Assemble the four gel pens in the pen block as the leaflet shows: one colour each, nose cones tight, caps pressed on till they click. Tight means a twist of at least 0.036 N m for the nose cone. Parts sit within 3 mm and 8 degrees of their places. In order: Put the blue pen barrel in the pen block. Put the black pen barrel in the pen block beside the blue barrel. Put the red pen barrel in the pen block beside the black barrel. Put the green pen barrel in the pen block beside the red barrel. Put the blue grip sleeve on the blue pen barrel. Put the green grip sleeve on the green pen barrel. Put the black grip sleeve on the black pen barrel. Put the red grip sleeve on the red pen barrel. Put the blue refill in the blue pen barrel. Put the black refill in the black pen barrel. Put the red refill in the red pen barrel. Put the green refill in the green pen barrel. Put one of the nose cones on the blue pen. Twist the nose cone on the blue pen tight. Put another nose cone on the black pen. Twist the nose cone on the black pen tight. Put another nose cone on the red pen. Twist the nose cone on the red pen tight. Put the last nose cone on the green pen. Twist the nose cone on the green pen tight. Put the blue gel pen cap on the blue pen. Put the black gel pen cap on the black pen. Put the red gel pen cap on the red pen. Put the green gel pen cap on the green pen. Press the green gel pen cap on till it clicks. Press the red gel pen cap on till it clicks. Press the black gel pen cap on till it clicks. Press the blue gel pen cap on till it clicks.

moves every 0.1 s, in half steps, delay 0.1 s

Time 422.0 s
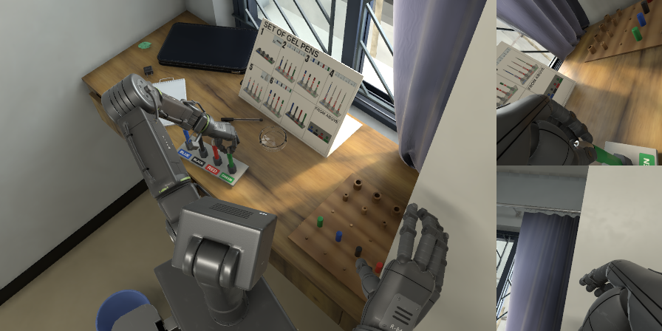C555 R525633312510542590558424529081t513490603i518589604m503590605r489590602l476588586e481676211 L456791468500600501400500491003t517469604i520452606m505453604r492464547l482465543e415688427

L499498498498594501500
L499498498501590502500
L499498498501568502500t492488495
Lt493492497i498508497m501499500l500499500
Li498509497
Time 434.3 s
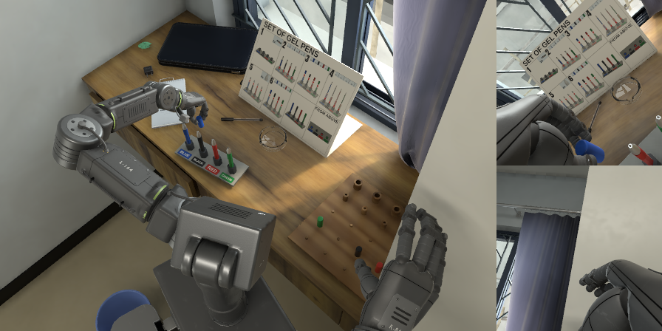C555 R525633312510542590558424529081t513490603i518589604m503590605r489590602l476588586e481676211 L433767485501600500436501423013t513475605i520450605m505449605r492466553l482467548e387696405

L421508563501486502500
L441534547501490502500
L459552532
L479556518
L495548508
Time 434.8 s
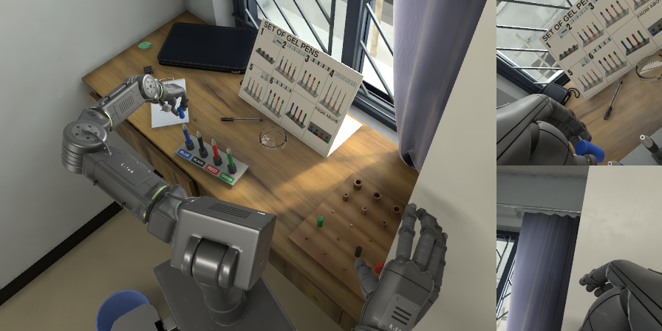C555 R525633312510542590558424529081t513490603i518589604m503590605r489590602l476588586e481676211 L420773495501600500442500419013t513475605i520450605m505449605r492466553l482467548e388704409

L501528502
hold
L501504497
hold
hold
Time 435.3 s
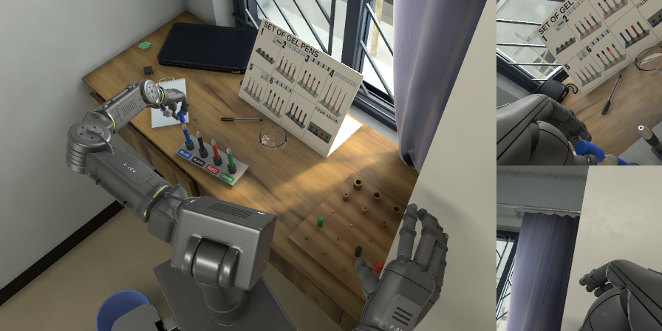C555 R525633312510542590558424529081t513490603i518589604m503590605r489590602l476588586e481676211 L419777495500600500442500418013t513475605i520450605m505449605r492466553l482467548e388706410

hold
hold
L504498499
L506498498
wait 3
L503510497494500500500
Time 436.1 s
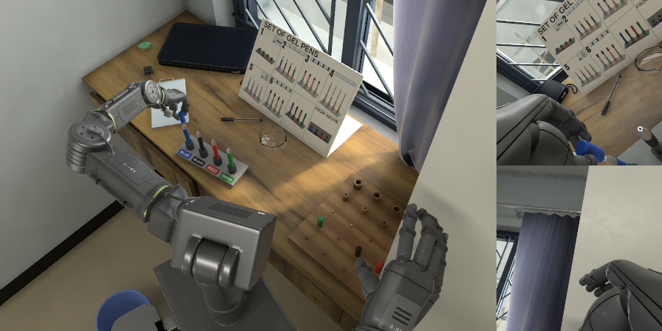C555 R525633312510542590558424529081t513490603i518589604m503590605r489590602l476588586e481676211 L420777495500600500442500419013t513475605i520450605m505449605r492466553l482467548e388706411

L503522497488500502500
L503530497489500504500
L501532497
L501530497
L501526497
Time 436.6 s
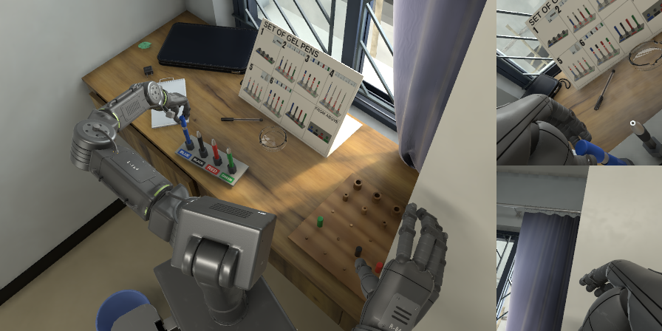C555 R525633313510542590558424529081t513490603i518589604m503590605r489590602l476588586e481676211 L420782495499600495442495419013t513475605i520450605m505449605r492466553l482467548e390707413

hold
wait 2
L502500499
hold
hold
Lt500499500i500501500
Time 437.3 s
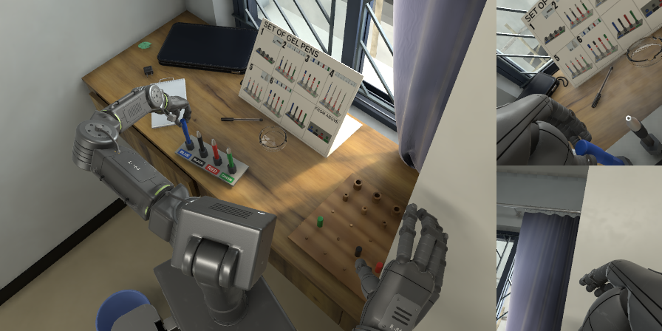C555 R525633312510542590558424529081t513490603i518589604m503590605r489590602l476588586e481676211 L420785495498600495442495419013t513476605i520450606m505450605r492466553l482467548e391709414

Lt500501500i500500501
Li500499500m500499500
Lt500502500i500498500m500498500
Lt500502500i500497499m500497500
Lt500503500i500495500m500495500
Lt500504500i500493500m500494500r500500501l500500501
Lt500502500m500495500r500500502
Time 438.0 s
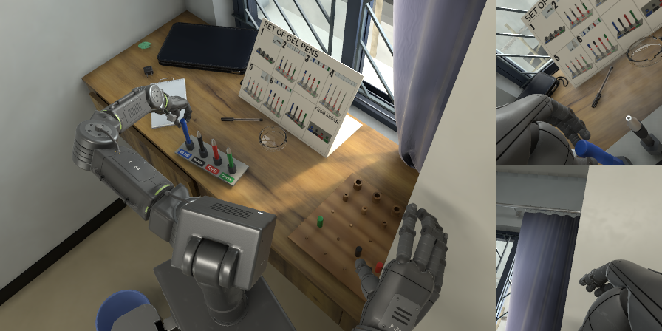C555 R525633312510542590558424529081t513490603i518589604m503590605r489590602l476588586e481676211 L420785495498600495442495419022t512479605i520444606m505444605r492466553l482467549e391709414

hold
Ll500500501
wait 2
L501480497
L503462497
L515444488
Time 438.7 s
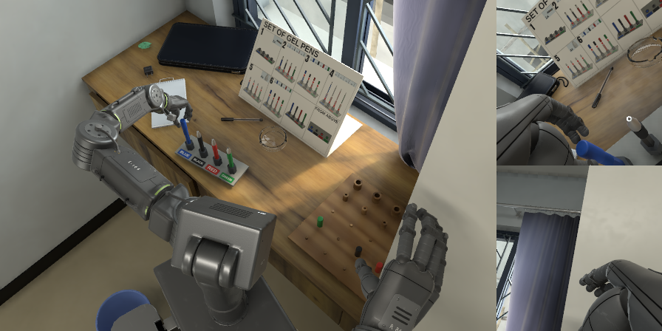C555 R525633312510542590558424529081t513490603i518589604m503590605r489590602l476588586e481676211 L420784494498600495442495419026t512480605i520441606m505441605r492466555l482467550e390709414

L533442473500502500500
L559456451500506500500
L583474431500512500500e499448481
L602496418499518498500e507450489
L610508411499522498500
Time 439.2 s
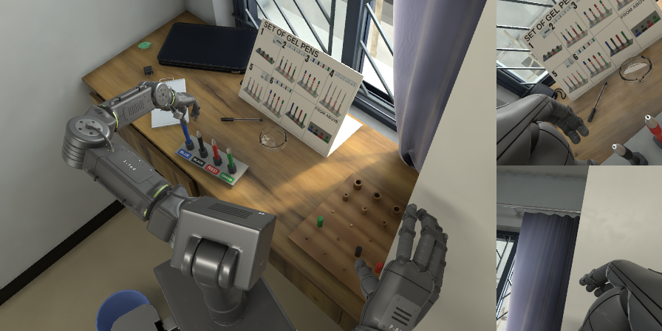C555 R525633312510542590558424529081t513490603i518589604m503590605r489590602l476588586e481676211 L430775486498600495439495421026t512480605i520441606m505441605r492466555l482467550e389700410

L614516409499524498500
L613518408501526497500
L613518408501526497500
L613518408501526497500
L613518408499528498500
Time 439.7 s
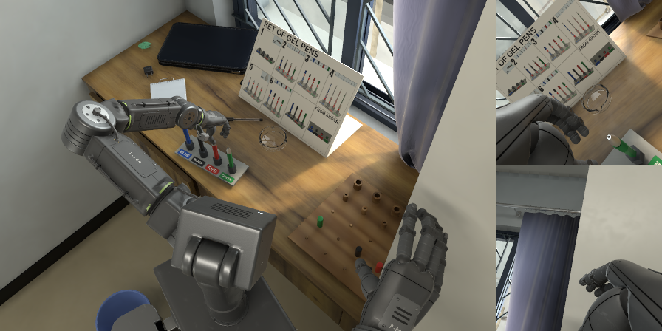C555 R525633312510542590558424529081t513490603i518589604m503590605r489590602l476588586e481676211 L455779466497600497425496434026t512480605i520441606m505441605r492466555l482467550e396688412

L614520405499528498500
L614520405499528498500
L613520408501526497500
L610518411501526497500
L610516411501526497500
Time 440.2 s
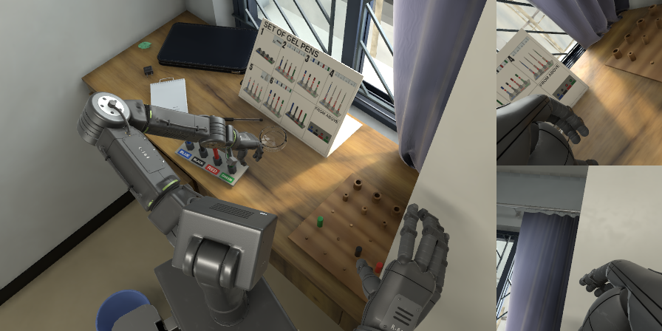C555 R525633312510542590558424529081t513490603i518589604m503590605r489590602l476588586e481676211 L478783447497600497414496450026t512480605i520441606m505441605r492466555l482467550e401695420

L611516408501526497500
L611516408501526497500
L611518408501526497500
L612516410501526497500
L610518411501524497500
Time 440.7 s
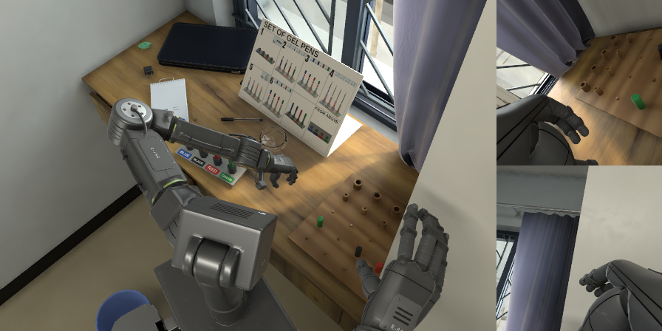C555 R525633312510542590558424529081t513490603i518589604m503590605r489590602l476588586e481676211 L499786430498600498406498465026t512480605i520441606m505441605r492466555l482467550e408709429

L609518409501524497500
L609518409501526497500
L609516409501526497500e616600520
L609516409501526497500
L609516409501526497500
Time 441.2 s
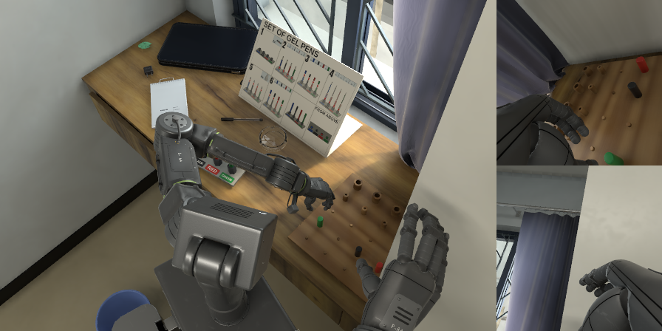C555 R525633312510542590558424529081t513490603i518589604m503590605r489590602l476588586e481676211 L522790412499600499402499483026t512480605i520441606m505441605r492466555l482467550e428732437

L608522410499524498500
L604528413499522498500
L587542424499516498500
L568552441
L540554464501504497500
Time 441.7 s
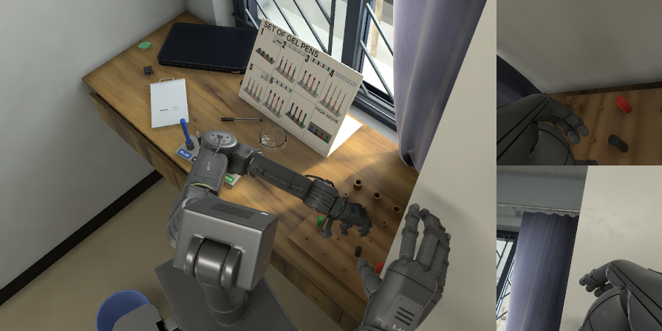C555 R526633312510542590558424529081t513490603i518589604m503590605r489590602l476588586e481676211 L544796395499600500400499498026t512480605i520441606m505441605r492466555l482467550e454749435

L519546482e522522485
L504530494e506510494
hold
hold
hold
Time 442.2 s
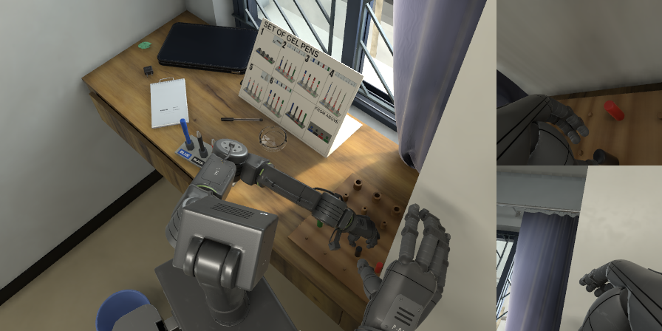C555 R526633312510542590558424529081t513490603i518589604m503590605r489590602l476588586e481676211 L548804391500600500400500499026t512480605i520441606m505441605r492466555l482467550e460754431

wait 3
L494500500
hold
hold
L497498499
hold
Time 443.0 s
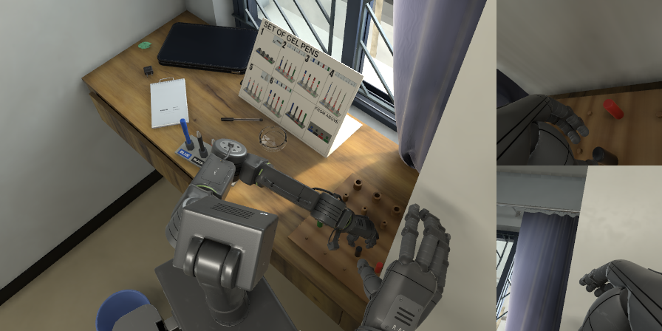C555 R526633312510542590558424529081t513490603i518589604m503590605r489590602l476588586e481676211 L547804391500600500400500499026t512480605i520441606m505441605r492466555l482467550e460754431

hold
L497510497
L497520497
L497532497
L497538499
L497534499
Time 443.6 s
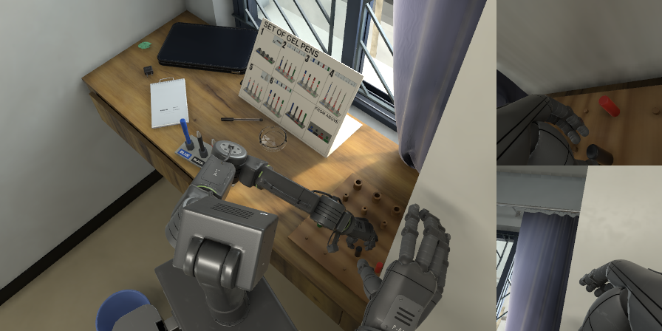C555 R526633312510542590558424529081t513490603i518589604m503590605r489590602l476588586e481676211 L547808391500600500400500499026t512480605i520441606m505441605r492466555l482467550e459756430

L497528499
L497514499500500500500
hold
hold
Lt500496500i500504500m500502501
Lt500494500i500506500m500504501
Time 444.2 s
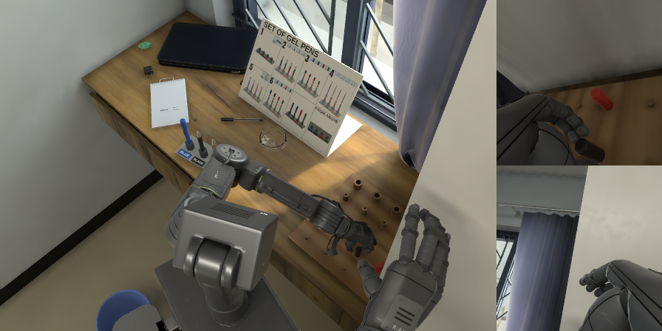C555 R526633312510542590558424529081t513490603i518589604m503590605r489590602l476588586e481676211 L547812391500600500400500499026t512480605i520441606m505441605r492466555l482467550e459757429

Lt500494500i500506500m500505500
Lt500494500i500506500m500506500
Lt500495500i500506500m500506500
Lt500495500i500506500m500506500
Lt500497499i499502499m500502499
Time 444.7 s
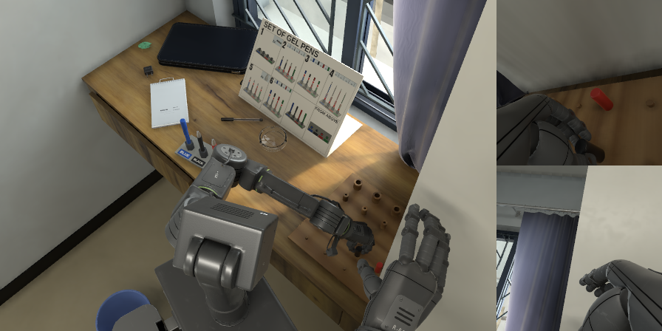C555 R526633312510542590558424529081t513490603i518589604m503590605r489590602l476588586e481676211 L547812391500600500400500499012t512474605i520449606m505448606r492466555l482467550e459757429

Lr500500499l501500499
hold
hold
Lr500500499l500500499
hold
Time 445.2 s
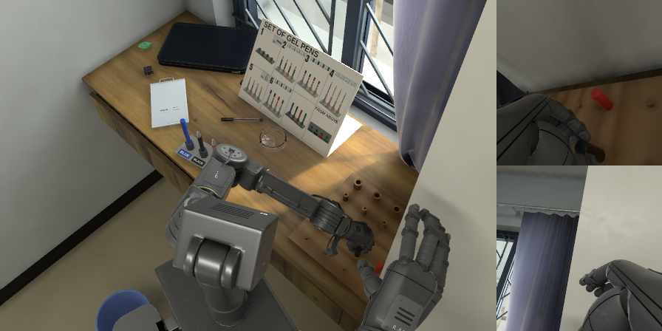C555 R526633312510542590558424529081t513490603i518589604m503590605r489590602l476588586e481676211 L547812391500600500400500499012t512474605i520449605m505448606r492466554l482467548e459757429

hold
L500484500
L496466501
L485444512500498500500
L468432524500496500500
L444432544500492500500
L421440563500488500500
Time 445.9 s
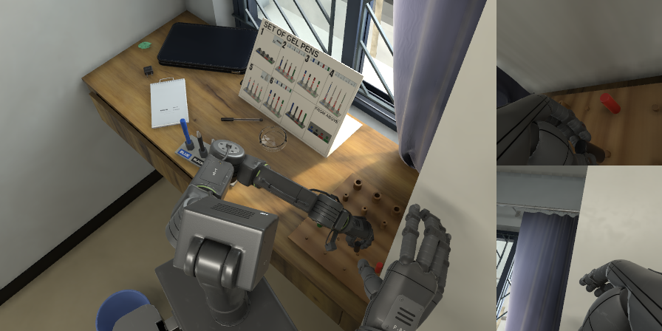C555 R526633312510542590558424529081t513490603i518589604m503590605r489590602l476588586e481676211 L545805393500600500400500498012t512474605i520449605m505448606r492466554l482467548e457754432

L404450575501482502500
L398456582501478502500
L396462583501476502500
L396464583500476500500
L396464583500476500500
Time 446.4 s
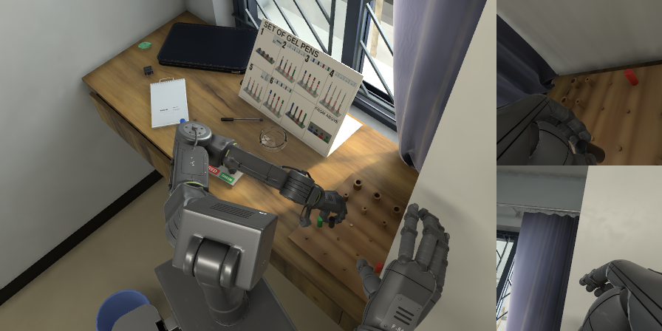C555 R525633312510542590558424529081t513490603i518589604m503590605r489590602l476588586e481676211 L524793409500600500401500484012t512474605i520449605m505448606r492466554l482467548e431736437

L397464585500476500500
L397464585501476502500
L397464585501476502500
L396464583501476502500e413396449
L396464583500476500500e423402441
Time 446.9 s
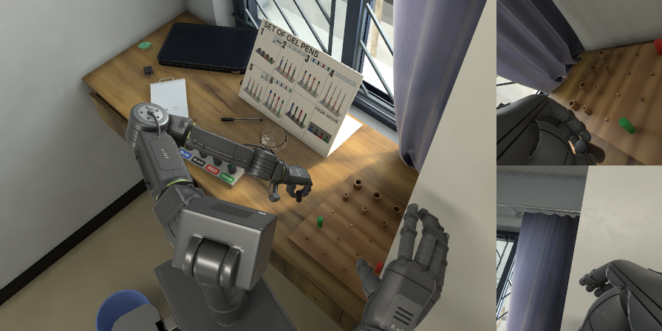C555 R525633312510542590558424529081t513490603i518589604m503590605r489590602l476588586e481676211 L505787426500600500405500469012t512474605i520449605m505448606r492466554l482467548e414716433

L397464585500476500500
L397464585500476500500
L399464584501476502500
L398466582501476502500
L398466582499476503500
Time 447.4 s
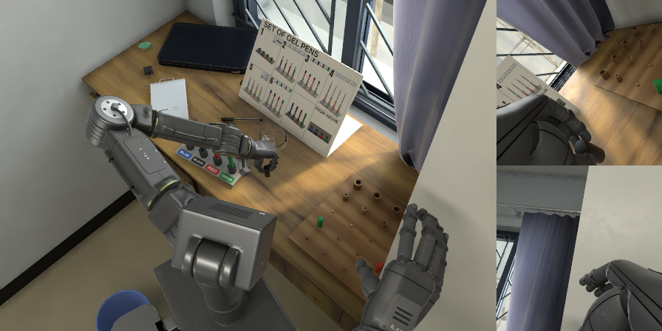C555 R525633312510542590558424529081t513490603i518589604m503590605r489590602l476588586e481676211 L481779445500600500413500451012t512474605i520449605m505448606r492466554l482467548e399693418

L398464582498476501500e514408457
L399462586501476502500e503438461
L401460589503476501500
L399462586502476499500
L397464585502476499500
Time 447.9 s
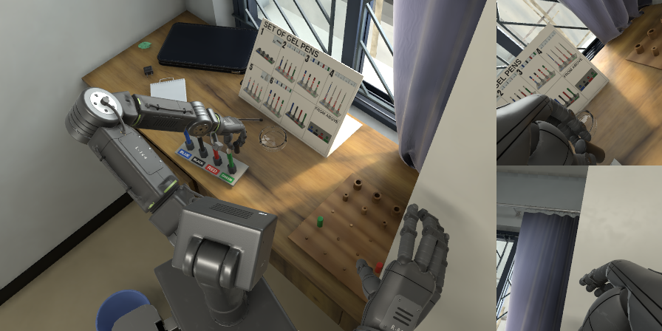C555 R526633312510542590558424529081t513490603i518589604m503590605r489590602l476588586e481676211 L460771463499600500422499437012t512474605i520449605m505448606r492466554l482467548e396683409

L395468581500476500500
L399472579500478500500
L410486573500480500500
L423504564501486502500
L443532548501490502500
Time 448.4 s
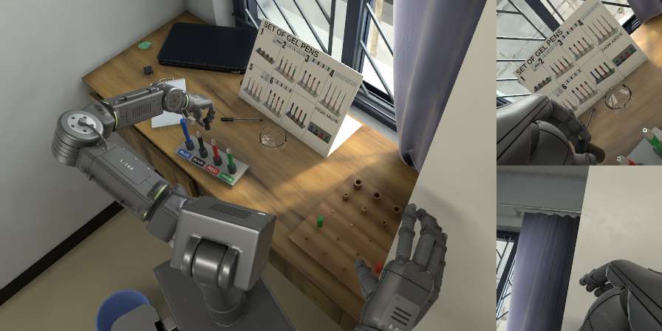C555 R525633312510542590558424529081t513490603i518589604m503590605r489590602l476588586e481676211 L438766480501600500433500425012t512474605i520449605m505448606r492466554l482467548e388693405

L461552533
L479556518501496502500
L492546507
L498528501
hold
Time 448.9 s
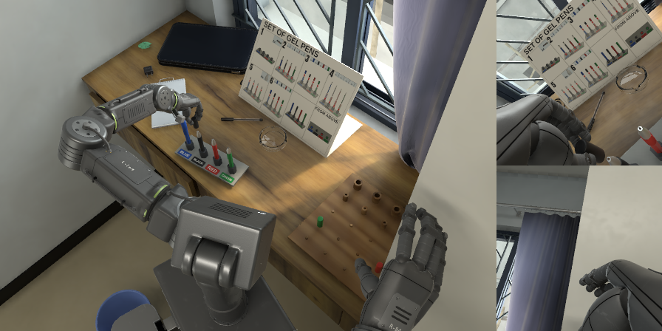C555 R525633313510542590558424529081t513490603i518589604m503590605r489590602l476588586e481676211 L432775486500600500436500423012t512474605i520449605m505448606r492466554l482467548e388699409

hold
hold
hold
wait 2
L505498496
hold
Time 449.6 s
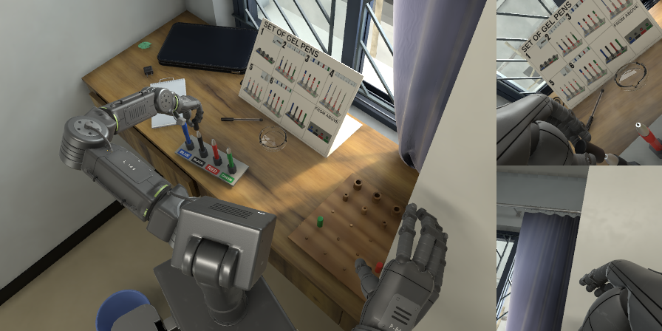C555 R525633312510542590558424529081t513490603i518589604m503590605r489590602l476588586e481676211 L431776486500600500436500423012t512474605i520449605m505448606r492466554l482467548e389699409

L505498496
hold
hold
hold
L503514497
L503528497501500502500
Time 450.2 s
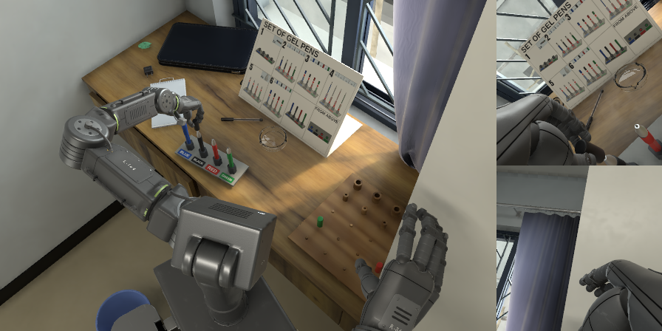C555 R525633312510542590558424529081t513490603i518589604m503590605r489590602l476588586e481676211 L432776486500600500436500423012t512474605i520449605m505448606r492466554l482467548e389699409

L503536497
L503536497
L504530499
L501526497
hold
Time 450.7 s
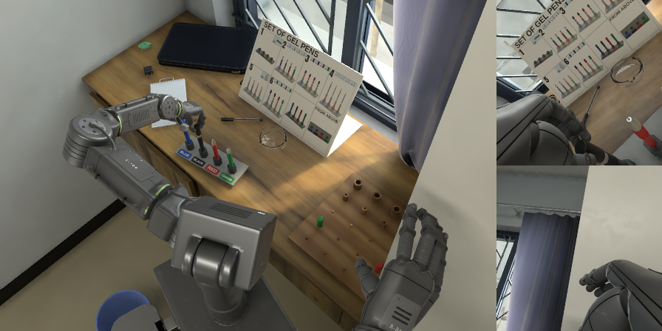C555 R525633312510542590558424529081t513490603i518589604m503590605r489590602l476588586e481676211 L432783485499600500436500423012t512474605i520449605m505448606r492466554l482467548e390701411

L501508497
hold
hold
hold
Lt500498500i500501500m500501500
Lt500499500i500500501m500500501
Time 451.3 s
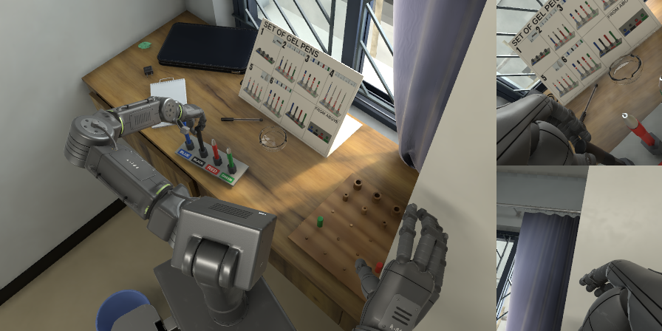C555 R525633312510542590558424529081t513490603i518589604m503590605r489590602l476588586e481676211 L432785485499600500436500423013t512474605i520449606m505448606r492466554l482467548e390702412

Lt500501500i500499500m500499500
Lt500502500i500498500m500498500
Lt500503499i500497499m500497499
Lt500503500i500497500m500497500
Lt500506500i500494500m500494500r500500501l500500501
Lt500504500i500495500
Ll500500501
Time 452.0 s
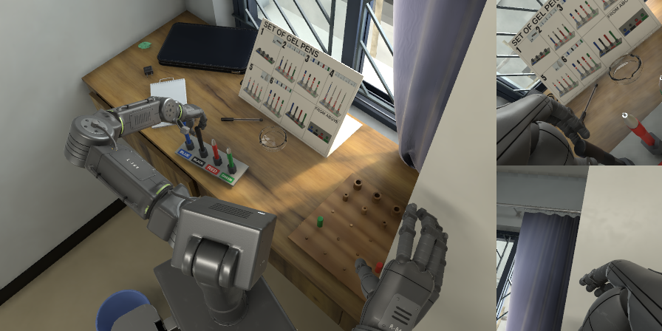C555 R525633312510542590558424529081t513490603i518589604m503590605r489590602l476588586e481676211 L432785485499600500436500423023t512479605i520443606m505443606r492466554l482467549e390702412

Lr500500501l500500501
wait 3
Lm500501500
hold
hold
L501480497
L505460496
L516444486500502500500
L534444471
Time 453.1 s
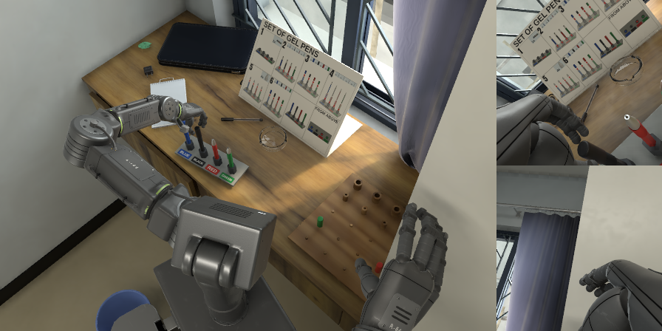C555 R525633313510542590558424529081t513490603i518589604m503590605r489590602l476588586e481676211 L432783485499600500436500423026t512481605i520441606m505441606r492466555l482467550e390701411

L562460448500508500500e516440490
L587478428500512500500
L603498415500518500500
L606508412500520500500
L599516415497522499500e569438530
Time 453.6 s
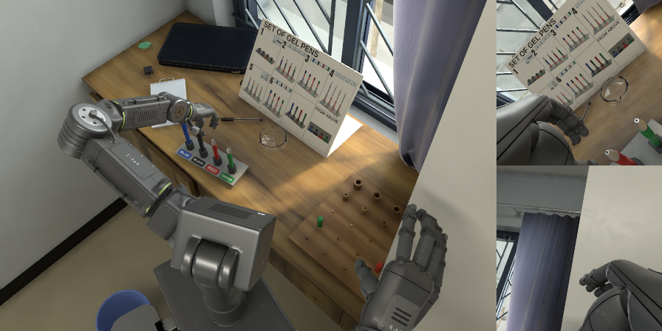C555 R525633312510542590558424529081t513490603i518589604m503590605r489590602l476588586e481676211 L447775473498600501431500428026t512481605i520441606m505441606r492466555l482467550e397684411

L587516424497520497500e527488520
L579516431497518497500e486532509
L583514429499518498500
L593516421499522498500
L604516413502524499500
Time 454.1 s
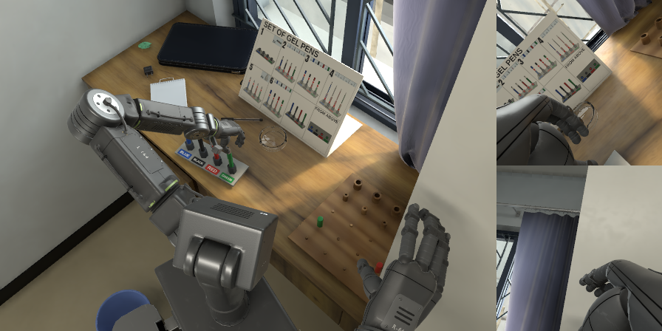C555 R525633312510542590558424529081t513490603i518589604m503590605r489590602l476588586e481676211 L463778459499600500422499437026t512481605i520441606m505441606r492466555l482467550e399686413

L609516409502526499500
L613516408500524500500
L611516408499526498500
L611518406499526498500
L609518407499526498500
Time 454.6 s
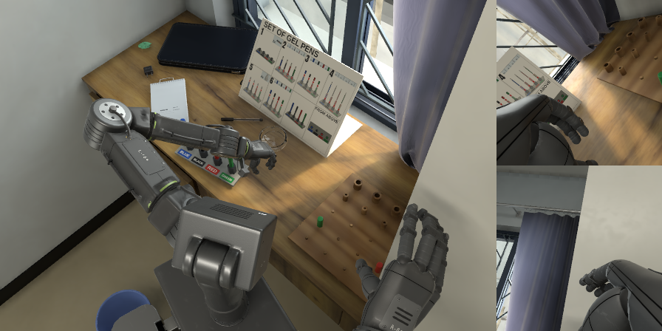C555 R525633312510542590558424529081t513490603i518589604m503590605r489590602l476588586e481676211 L487782439499600500412499453026t512481605i520441606m505441606r492466555l482467550e403704424

L608518405500524500500
L609518407500524500500
L611518406499524498500
L611516406499526498500
L608516405499526498500
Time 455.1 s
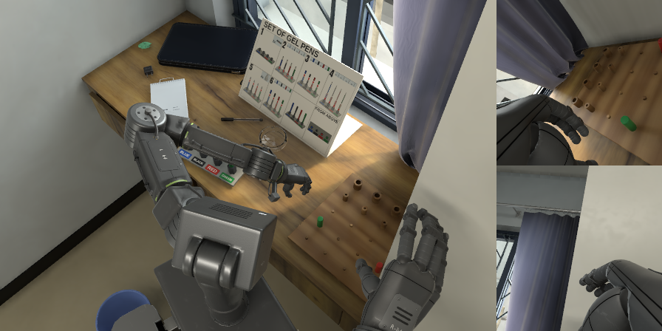C555 R525633312510542590558424529081t513490603i518589604m503590605r489590602l476588586e481676211 L510786420499600500405499470026t512481605i520441606m505441606r492466555l482467550e421725436

L608516405500526500500e626592518
L609518407499524498500
L609518407499524498500
L608518405499526498500
L608516405500526500500
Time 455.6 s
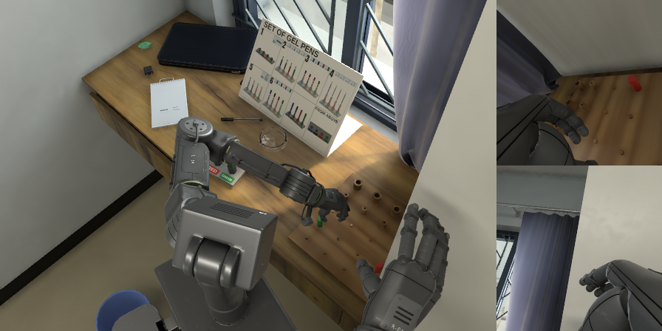C555 R526633312510542590558424529081t513490603i518589604m503590605r489590602l476588586e481676211 L533790401500600500401500488026t512481605i520441606m505441606r492466555l482467550e449743437

L606520406500524500500
L605526408499520498500e625544457
L590540420499516498500
L572550435501510497500
L544554458501506497500
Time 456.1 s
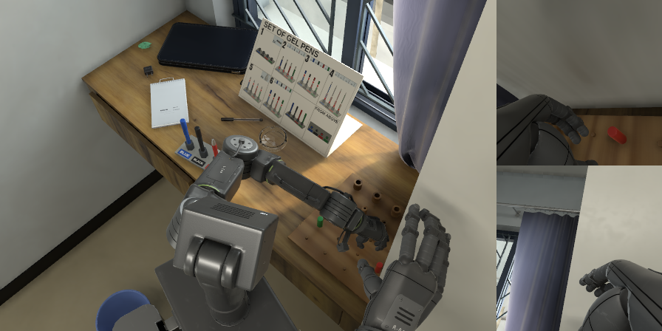C555 R526633312510542590558424529081t513490603i518589604m503590605r489590602l476588586e481676211 L553795384499600500400499502026t512481605i520441606m505441606r492466555l482467550e470751430

L522550479
L504534494
L498518501
hold
hold
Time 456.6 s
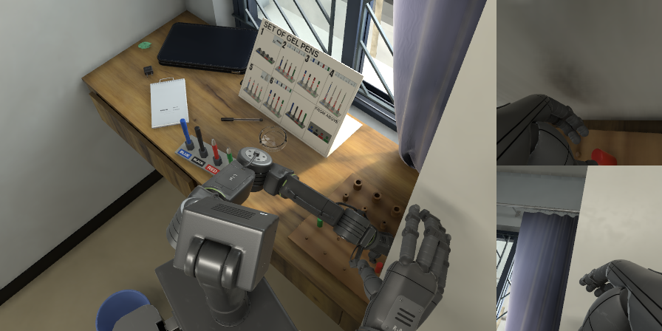C555 R526633312510542590558424529081t513490603i518589604m503590605r489590602l476588586e481676211 L559804378500600500400500505026t512481605i520441606m505441606r492466555l482467550e476757425

hold
hold
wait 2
L496498501
L494498502
hold
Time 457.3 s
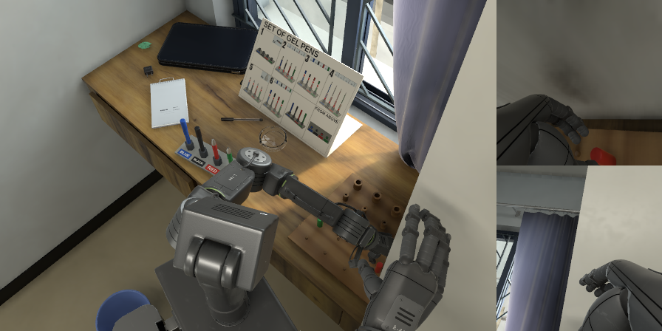C555 R526633312510542590558424529081t513490603i518589604m503590605r489590602l476588586e481676211 L559804378500600500400500505026t512481605i520441606m505441606r492466555l482467550e475757425

hold
hold
L497500499
L497510499
L497520499
L499532498
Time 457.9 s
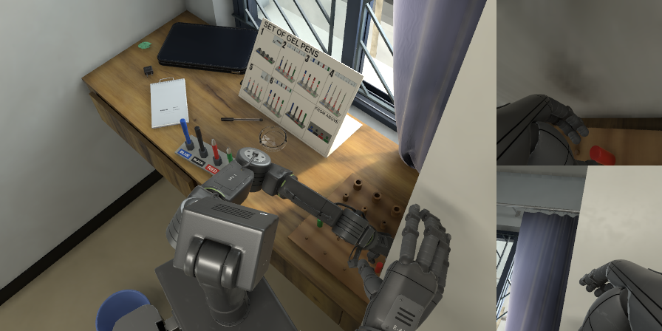C555 R526633312510542590558424529081t513490603i518589604m503590605r489590602l476588586e481676211 L559805379500600500400500505026t512481605i520441606m505441606r492466555l482467550e475757425

L500536500
L497534499
L497526499
hold
L497506499
